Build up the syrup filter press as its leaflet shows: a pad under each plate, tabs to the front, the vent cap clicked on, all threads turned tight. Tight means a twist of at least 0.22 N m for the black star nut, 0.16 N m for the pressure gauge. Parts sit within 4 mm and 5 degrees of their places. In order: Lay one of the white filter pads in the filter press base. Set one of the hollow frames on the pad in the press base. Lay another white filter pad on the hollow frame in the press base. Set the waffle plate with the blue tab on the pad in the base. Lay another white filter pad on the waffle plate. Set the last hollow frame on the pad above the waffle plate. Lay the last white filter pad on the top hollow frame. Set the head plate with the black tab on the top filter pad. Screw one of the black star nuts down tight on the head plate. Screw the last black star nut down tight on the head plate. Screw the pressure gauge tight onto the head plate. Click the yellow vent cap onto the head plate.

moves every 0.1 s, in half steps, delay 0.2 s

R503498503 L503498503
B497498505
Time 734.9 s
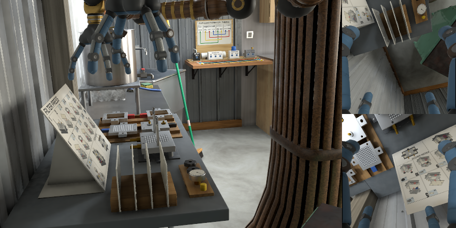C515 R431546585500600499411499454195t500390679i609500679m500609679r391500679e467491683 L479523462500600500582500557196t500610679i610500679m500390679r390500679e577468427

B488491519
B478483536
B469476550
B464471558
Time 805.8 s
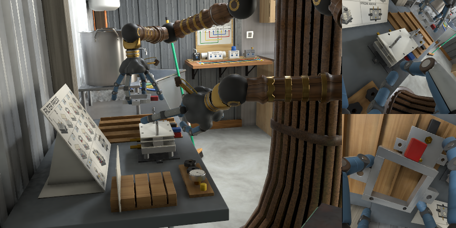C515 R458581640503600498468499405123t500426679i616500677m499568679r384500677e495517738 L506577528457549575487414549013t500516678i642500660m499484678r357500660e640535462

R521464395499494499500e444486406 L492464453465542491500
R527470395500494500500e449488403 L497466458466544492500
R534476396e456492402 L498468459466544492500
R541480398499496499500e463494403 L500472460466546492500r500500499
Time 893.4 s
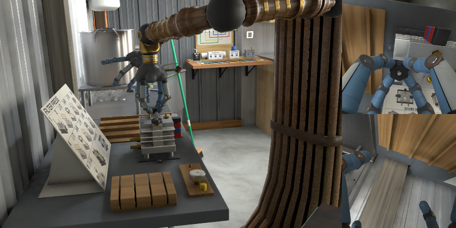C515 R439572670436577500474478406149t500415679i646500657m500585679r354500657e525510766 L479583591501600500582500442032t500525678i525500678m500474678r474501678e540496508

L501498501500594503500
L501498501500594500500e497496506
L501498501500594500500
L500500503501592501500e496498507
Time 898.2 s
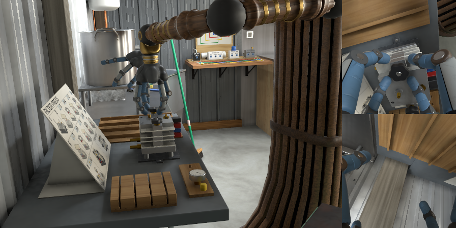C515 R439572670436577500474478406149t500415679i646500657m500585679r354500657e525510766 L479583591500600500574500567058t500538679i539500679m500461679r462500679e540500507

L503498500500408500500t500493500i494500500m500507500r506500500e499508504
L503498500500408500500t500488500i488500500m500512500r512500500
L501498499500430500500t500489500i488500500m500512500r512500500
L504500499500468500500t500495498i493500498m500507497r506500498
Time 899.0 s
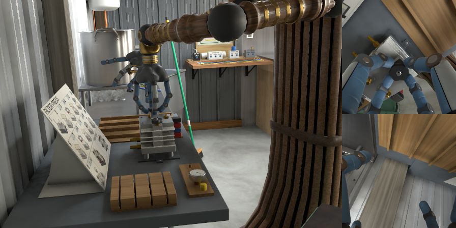C515 R439572670436577500474478406149t500415679i646500657m500585679r354500657e525510766 L479584591501600500480500598036t500527678i528500679m500472679r472500678e541503507

Lt500485492i478500488m500523488r521500489
L504496499i479500489
Lt500486493m500522489r519500490
Lr520500490
hold
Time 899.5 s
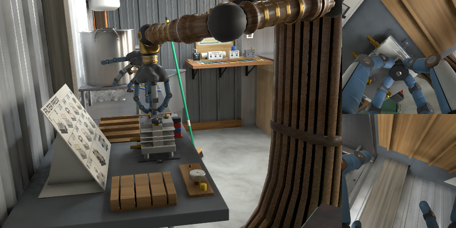C515 R439572670436577500474478406149t500415679i646500657m500585679r354500657e526510766 L479584591500600500480500598032t500525678i526500678m500473679r474500678e541503507

hold
L504496499501514501500e496492504
L504496499501534501500i480500490m499521489r519499490
L504496499500560500500
L504496499500580500500t500487493i481499490m499520490r518499491e496488504
L504496499500588500500m499519490r517500491
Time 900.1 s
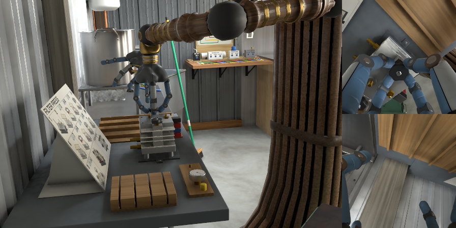C515 R439572670436577500474478406149t500415679i646500657m500585679r354500657e526510766 L479584591500600501492500600032t500525678i526500678m500474679r474500678e541502507

L504496499500592500500t500487494i482500491
L503496500501592501500e497490503
L503496500501590501500
L504496499500590500500
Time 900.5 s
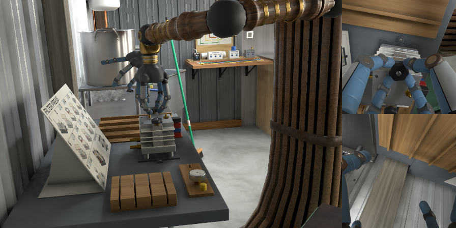C515 R439572671436577500474478406149t500415679i646500657m500585679r354500657e526510766 L479584591501600500555500583032t500525678i526500678m500473679r474501678e540501507

L503496500500590500500t500488494i483500492m500518491r516499492e496494507
L503496500500590500500t500489494i484500492m500517492r515499493
L503496500501590501500e497490503
L503494500501590501500t500489495i485500493m500516493r514499494
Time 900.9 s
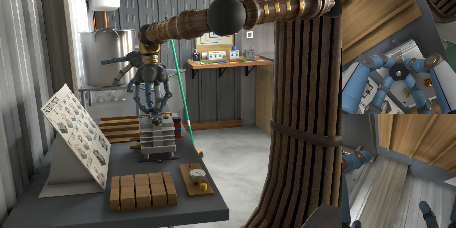C515 R439572670436577500474478406149t500415679i646500657m500585679r354500657e526510766 L479584591500600500596499528032t500525679i526500678m500474679r474501678e540499507

L503494500499592501500r514499493
L503496500500592500500m500517492r515499493e494494509
L503496500500590500500t500490495i486500493m501515492r514499493
L503496500500590500500t500491495i488500494m501513493r512499494e496496507
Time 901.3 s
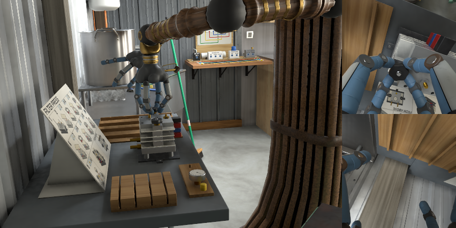C515 R439572670436577500474478406149t500415679i646500657m500585679r354500657e526510766 L479584591500600500591500459033t500525679i526500679m499473679r474501678e540497507

L503496500500590500500t500492496i489500495m501512494r511499495
L503496500501590501500e499492501
L503496500501590501500t500490495i488500494m500513494r512499494
L503496500500590500500i487500493m500514493r513499494
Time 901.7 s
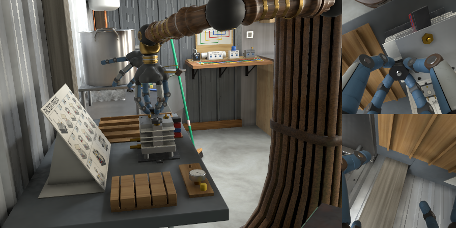C515 R439572670436577500474478406149t500415679i646500657m500585679r354500657e526510766 L479584591500600500544500410033t500526679i526500679m500474679r474501678e540496508

L503496500500590500500e496498507
L503494500500592500500
L504494501500592500500t500489495i486500493m500515493e496494507
L504494501501590501500i485500493r514499494
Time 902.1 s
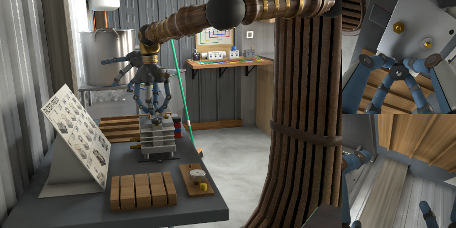C515 R439572670436577500474478406149t500415679i646500657m500585679r354500657e526510766 L479584591500600500475500403033t500526679i526501679m500474679r474501678e539495507

L504494501501590501500e499494501
L504494501500590500500i486500493
L504494501500590500500t500490495m500514494r513498494e496500507
L504494499501590501500i487500494m500512494r511498494
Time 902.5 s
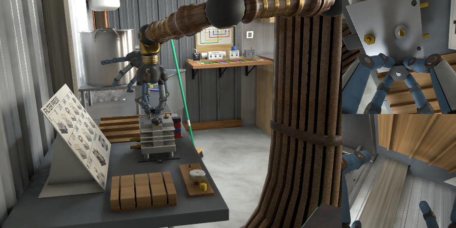C515 R439572670436577500474478406149t500415679i646500657m500585679r354500657e526510766 L479584591500600500418500442033t500526679i526501679m500474679r474501679e539494507

L504496499501590501500t500491495i488500494e499496501
L506494500500590500500t500491496r510499495
L504494501499592501500e496500507
L503494500500592500500t500489495i486499493m499514493r513499494e496494507
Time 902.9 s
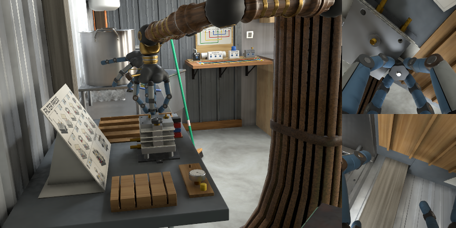C515 R439572670436577500474478406149t500415679i646500657m500585679r354500657e526511766 L478584591500600501400500508033t500526679i526501679m500473679r474500678e539493507

L504494499500568500500t500495498i493500497m500507497r507500497
Lt500501500i500501500m500501500r500501500
L504496499501502501500i501501500m500499500r499500500
L504498499500494500500t500502500i501500500m500499500r498500500
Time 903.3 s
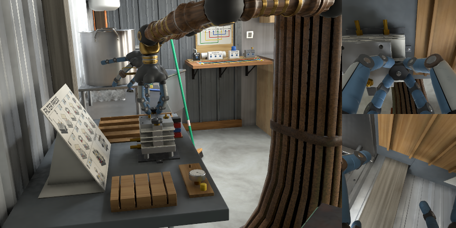C515 R439572670436577500474478406149t500415679i646500657m500585679r354500657e526510766 L478584591500600500425500566033t500526679i527500679m500473679r474500678e539492508

L504498499500472500500t500502499i502500499m500498499r498500499
L503498500500436500500t500503499i502500499m500497499r497500499e497502506
L503500500500414500500t500508499i508499499m500492499r492500500
L503500500500408500500t500509500i510499500m500490500r490499501e497508506
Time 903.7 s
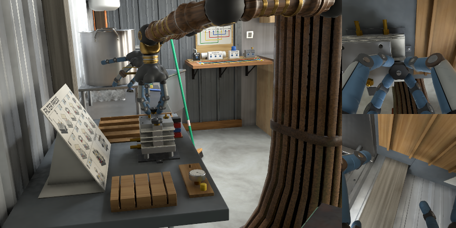C515 R439572670436577500474478406149t500415679i646500657m500585679r354500657e526510766 L479583591500600500420500560037t500529679i529501679m500472679r472501679e539493508

L503500497500408500500i508499501
L503498497500408500500e499502501
L504498499500408500500i501500500
L503496500500408500500t500501500
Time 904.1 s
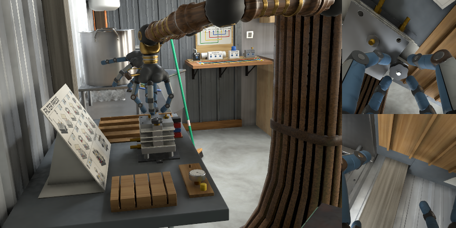C515 R439572670436577500474478406149t500415679i646500657m500585679r354500657e526510766 L479584591500600500400500496055t500537679i538500679m500463679r463500679e539494508

L503496500500408500500e497502506
L503500500500408500500
L503500500500408500500e497506506
L504500499500408500500
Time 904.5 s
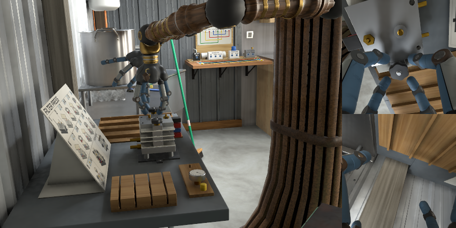C515 R439572670436577500474478406149t500415679i646500657m500585679r354500657e525511766 L479583591500600500428500431058t500539679i538500679m500461679r461500679e539494507

L503496500500410500500e497508506
L504498499500410500500e496506507
L504498499500408500500
L503498500500408500500e497508506
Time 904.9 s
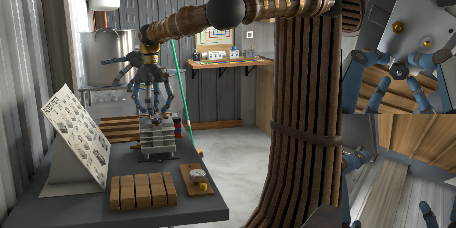C515 R439572670436577500474478406149t500415679i646500657m500585679r354500657e526510766 L479584591500600500491500400059t500539679i538500679m500461679r461500679e540495507

L501498499500408500500e496502507
L503498500500408500500
L504498499500408500500e499510504
L504498499500408500500e499508504
